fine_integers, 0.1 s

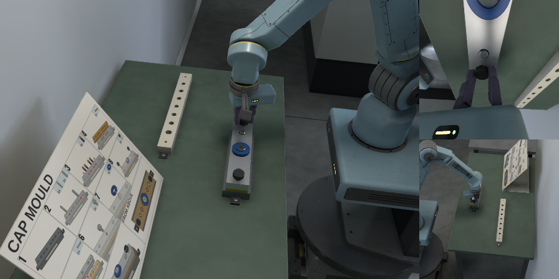R 461 154 74, 0 0 -100, 94 33 0, 24. Camera 470 983 724, 6 -75 -66, -99 -12 5
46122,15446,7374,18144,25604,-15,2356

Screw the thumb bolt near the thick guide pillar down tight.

46139,14834,7174,24068,20142,-28,0
